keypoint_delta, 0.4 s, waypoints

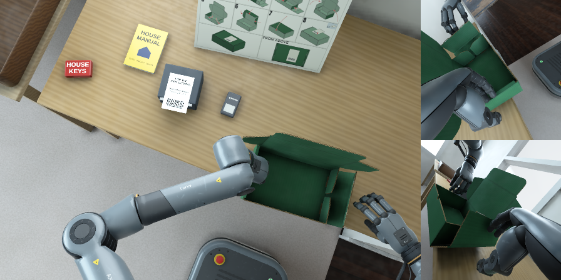R 430 1021 -43, -28 86 42, -46 -50 73, 58, tips 17 9 123, 27 84 125, 6 84 124, -16 84 121. L 96 1028 69, -23 97 5, -94 -24 24, 30, tips 17 -23 124, 26 -69 125, 6 -70 125, -15 -70 121. Base. Camera 1888, 0 99 16, 100 0 0

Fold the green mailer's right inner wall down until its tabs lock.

R468488526500504485469504474t500499500i500500500m500500500r500500500 L500509500490497502504502498t500500500i501486502m500500500r500501500 B500500500
